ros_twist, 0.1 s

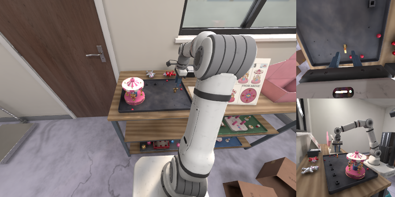R 581 -85 93, 1 1 -100, 100 1 1, 36. Base. Camera 5 147 518, 71 -3 -71, -4 -100 0

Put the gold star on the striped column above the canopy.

twist: {linear: {x: 0.000, y: 0.000, z: 0.000}, angular: {x: 0.00, y: 0.00, z: 0.00}}
gripper: {position: 0.036}
cmd_vel: {linear: {x: 0.000, y: 0.000}, angular: {z: 0.00}}
